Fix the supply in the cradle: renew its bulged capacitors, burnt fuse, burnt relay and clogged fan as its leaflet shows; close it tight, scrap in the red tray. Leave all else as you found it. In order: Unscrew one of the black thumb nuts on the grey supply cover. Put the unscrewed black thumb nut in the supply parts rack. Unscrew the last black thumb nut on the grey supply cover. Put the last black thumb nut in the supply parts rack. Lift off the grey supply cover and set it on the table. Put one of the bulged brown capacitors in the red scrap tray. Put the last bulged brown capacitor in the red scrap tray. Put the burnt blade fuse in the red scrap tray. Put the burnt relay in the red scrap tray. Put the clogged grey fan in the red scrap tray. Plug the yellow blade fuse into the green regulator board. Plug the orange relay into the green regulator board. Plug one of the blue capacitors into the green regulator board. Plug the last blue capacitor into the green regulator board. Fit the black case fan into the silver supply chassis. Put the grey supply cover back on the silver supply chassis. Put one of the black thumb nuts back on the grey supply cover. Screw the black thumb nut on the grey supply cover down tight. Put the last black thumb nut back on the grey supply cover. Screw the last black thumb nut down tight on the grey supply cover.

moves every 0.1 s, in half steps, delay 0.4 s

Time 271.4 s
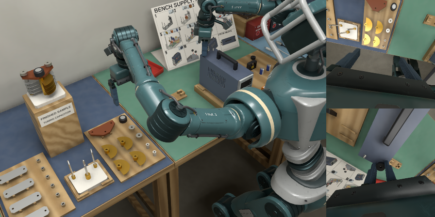C542 R530708562499600499497499400023e604667570 L464688472500600500582500557110e494651406

R500500500502422501500
R500500500502420501500
R500500500499420502500
R500500500500422500500
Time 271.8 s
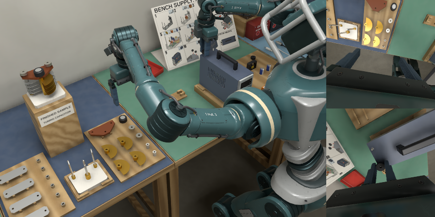C542 R530708562499600499554499416023e604669571 L464688472500600500582500557110e494651406

R500500500502422501500
R500500500502422501500
R500500500500422500500
R500500500500422500500
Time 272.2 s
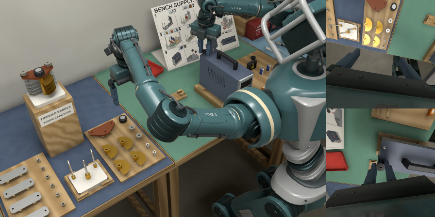C542 R530708562499600499592500461023e603670571 L464688472500600500582500557110e494651406

R500500500499422502500
R500500500500422500500
R500500500502422501500
R500500500501422503500
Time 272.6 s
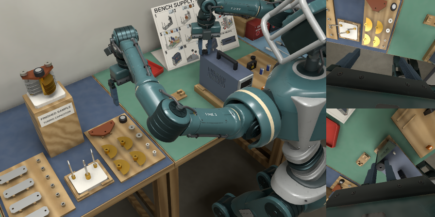C542 R530708562499600499598501520023e603671571 L464688472500600500582500557110e494651406

R500500500500422500500
R500500500500428500500
R500500500500458500500
hold
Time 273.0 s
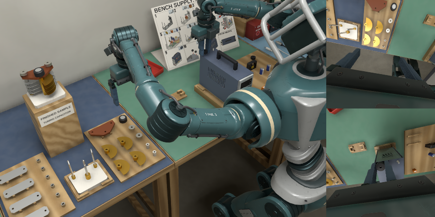C542 R530708562499600499575501566023e603672571 L464688472500600500582500557110e494651406

R500500500500498500500
hold
hold
hold
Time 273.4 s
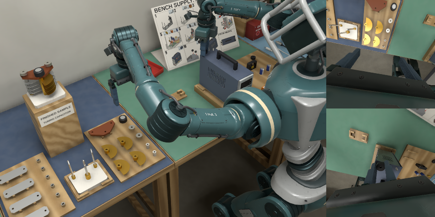C542 R530708562500600499542501591023e602673571 L464688472500600500582500557110e494651406

hold
R500498500
Re503488499
R500496500
R500500500
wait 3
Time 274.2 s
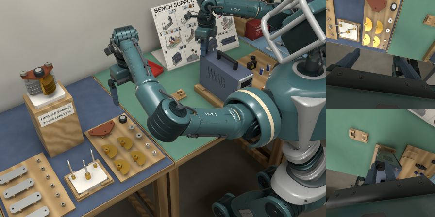C542 R530708562500600499542501591023e603671571 L464688472500600500582500557110e494651406

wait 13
R500500500500500500513
hold
hold
hold
hold
hold
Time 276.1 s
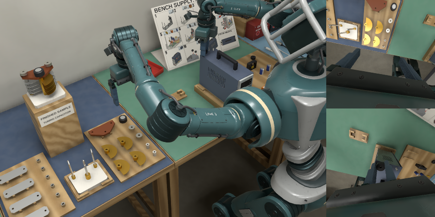C542 R530708562500600499542501591031e603671571 L464688472500600500582500557110e494651406

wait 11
R500498500
hold
hold
hold
R500500500500514500500
R500500500500538500500
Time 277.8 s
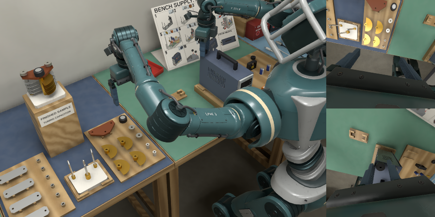C542 R530707562500600499542501591036e603671571 L464688472500600500582500557110e494651406

R500500500500556500500
R500500500498560499500
R500500500498560499500
R501500498500560500500
R500500500500560500500
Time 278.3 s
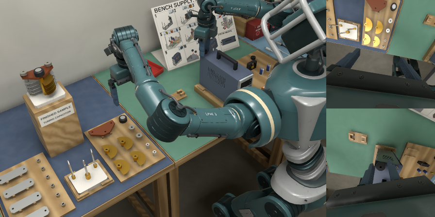C542 R530707562499600499559501581036e603671571 L464688472500600500582500557110e494651406

R502500501500562500500
R500500500498562499500
R500500500498560499500
R500500500500560500500
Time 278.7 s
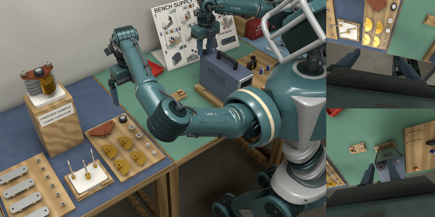C542 R530707562499600499586501551036e603670571 L464688472500600500582500557110e494651406

R500500500500560500500
R500500500498560499500
R498500499498560499500
R498500499500560500500
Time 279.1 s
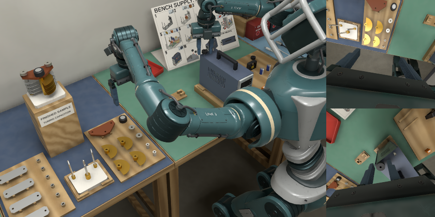C542 R530707562499600498600501507036e603670571 L464688472500600500582500557110e494651406

R500500500500562500500
R500500500500562500500
R500500500498560499500
R500500500498560499500
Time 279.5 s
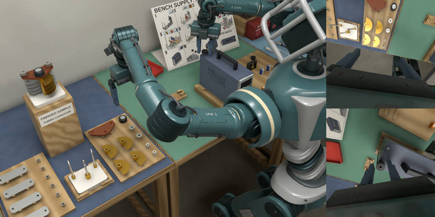C542 R530707562499600498590500456036e604669571 L464688472500600500582500557110e494651406

R500500500501560498500
R500500500501560498500
R500500500500560500500
R500500500500560500500
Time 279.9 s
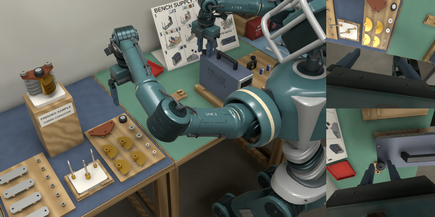C542 R530707562499600498561499420036e604668571 L464688472500600500582500557110e494651406

R502500501498560499500
R501500498498562499500
R500500500500562500500
R500500500500560500500
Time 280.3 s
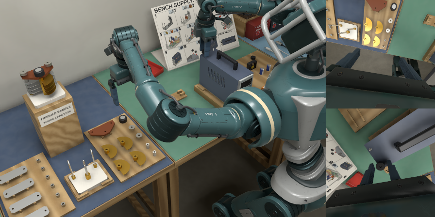C542 R530707562499600499519500402036e604666570 L464688472500600500582500557110e494651406

R500500500500546500500
R500500500500522500500
hold
hold
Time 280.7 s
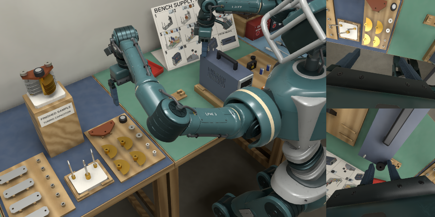C542 R530708562499600499472499404036e604665570 L464688472500600500582500557110e494651406

hold
hold
hold
hold
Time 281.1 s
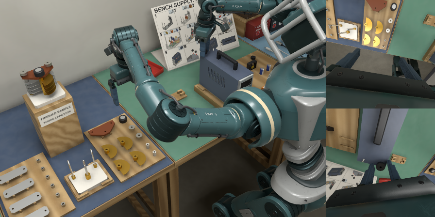C542 R530708562499600499458499409036e605665570 L464688472500600500582500557110e494651406

R500500500500500500497
hold
R500500500500500500497
hold
R500500500500500500497
hold
R500500500500500500497
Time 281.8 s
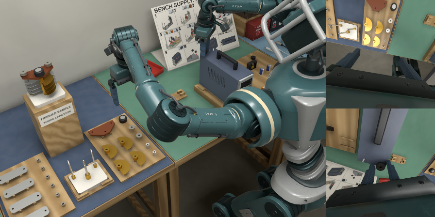C542 R530708562499600499458499409030e605665570 L464688472500600500582500557110e494651406

hold
R500500500500500500497
hold
R500500500500500500497
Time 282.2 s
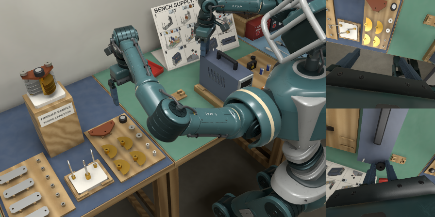C542 R530708562499600499458499409024e605665570 L464688472500600500582500557110e494651406

hold
R500500500500500500497
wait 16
R500500500500482500500
R500500500500450500500
R500500500500430500500
R500500500502422501500
R500500500502422501500
R500500500500422500500
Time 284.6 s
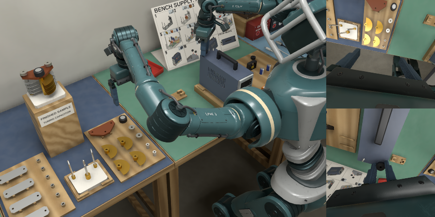C542 R530707562499600499468499405023e604666570 L464688472500600500582500557110e494651406

R500500500500422500500
R500500500502422501500
R500500500502422501500
R500500500500422500500
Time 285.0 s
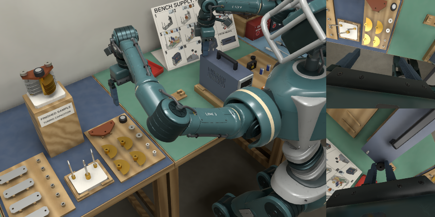C542 R530707562499600499525499403023e604667571 L464688472500600500582500557110e494651406

R500500500500422500500
R500500500499422502500
R500500500500422500500
R500500500502422501500
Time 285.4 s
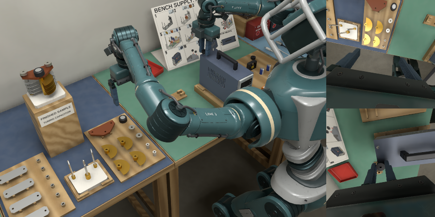C542 R530707562499600499576500434023e603669571 L464688472500600500582500557110e494651406

R498500499502420501500
R500500500500422500500
R500500500500422500500
R500500500500422500500
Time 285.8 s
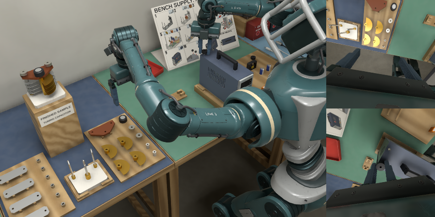C542 R530707562499600499599501488023e603670571 L464688472500600500582500557110e494651406

R500500500502422501500
R500500500502422501500
R500500500500422500500
R500500500500440500500
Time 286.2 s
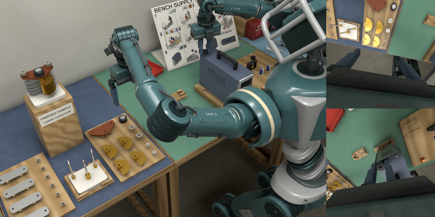C542 R530707562500600499589501547023e602671571 L464688472500600500582500557110e494651406

R500500500500472500500
hold
R500500500500500500500
hold
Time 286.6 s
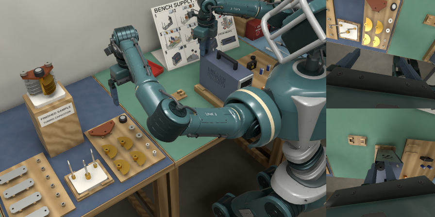C542 R530707562500600499549501587023e602672571 L464688472500600500582500557110e494651406

hold
R500498500
Re501490498
R500498500
R500496500
Re503488499
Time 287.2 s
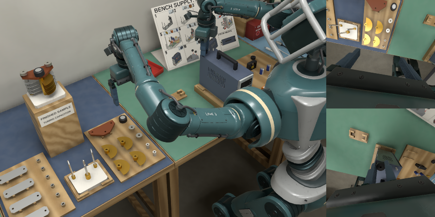C542 R530707562500600499542501591023e602672571 L464688472500600500582500557110e494651406

R500498500
hold
R500498500
hold
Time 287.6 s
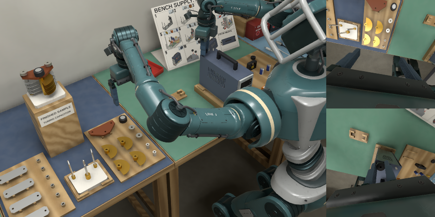C542 R530707562500600499542501591023e603670571 L464688472500600500582500557110e494651406

R500496500
hold
hold
hold
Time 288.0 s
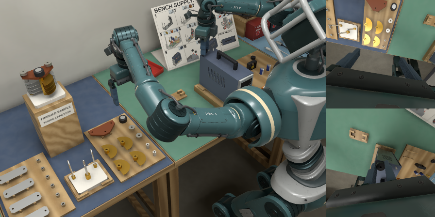C542 R530706562500600499542501591023e603669571 L464688472500600500582500557110e494651406

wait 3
R502490501500500500490
R503480499500500500490
R505472503500500500490
R509470508501500498500
R522474518501504498500e519476504
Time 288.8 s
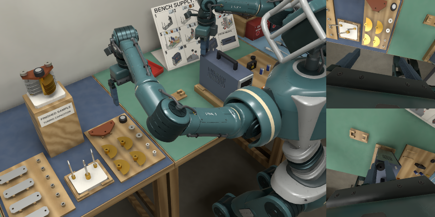C542 R530706562500600499542501591023e603669570 L464688472500600500582500557110e494651406

R536482529502508501500e540474513
R551492542500510500500
R561500552498510499500
R565500554500512500500
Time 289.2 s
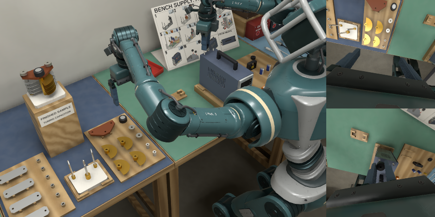C542 R532700563500600499543500590022e605665570 L464688472500600500582500557110e494651406

R565500554500512500500
R567504554501512498500
R568510552501512498500
R567520551500512500500e567510519
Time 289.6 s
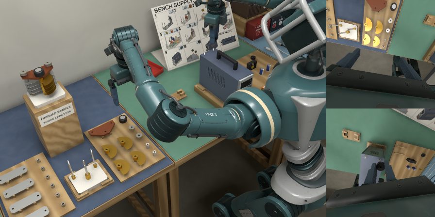C542 R544698573500600499550500587022e618664576 L464688472500600500582500557110e494651406

R564532552498514499500
R561540549498514499500
R560542547500514500500
R561544545500516500500
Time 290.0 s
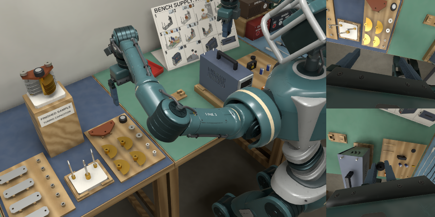C542 R558700585500600500558500582022e632666581 L464688472500600500582500557110e494651406

R560546544500516500500
R559544545501514498500
R559540548501514498500
R561540552500514500500
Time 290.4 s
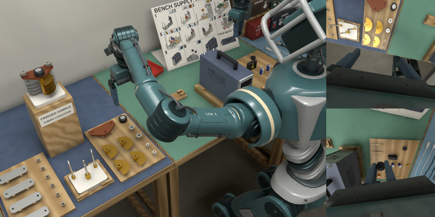C542 R572709595500600499566500575022e646672584 L464688472500600500582500557110e494651406

R562542555500514500500
R561544549500516500500
R557546544500514500500e542514492
R551556535500510500500
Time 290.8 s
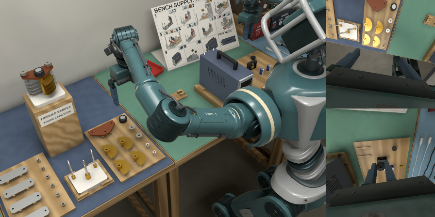C542 R585718606500600500574500567022e657678584 L464688472500600500582500557110e494651406

R539566527501506498500
R526570518
R515564513
R512554511502500501500
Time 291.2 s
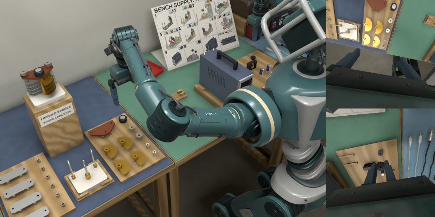C542 R598728616500600499581501559022e666682583 L464687472500600500582500557110e493650405

R512542508
R509532504
R506522502
R502510501
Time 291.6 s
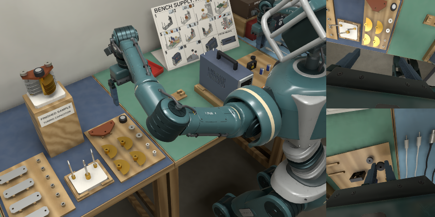C542 R604743620501600500582500557022e668687582 L464688472500600500582500557110e493651405

R500502500
hold
hold
R500502500
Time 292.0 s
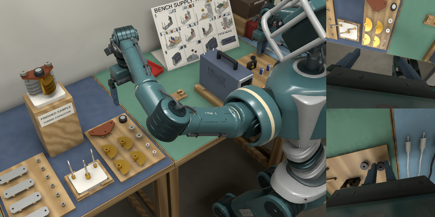C542 R605749621500600500582500557022e669689582 L464688472500600500582500557110e493651405

R500504500
R500508500
R499510502
R499508502
R500504500
R500502500
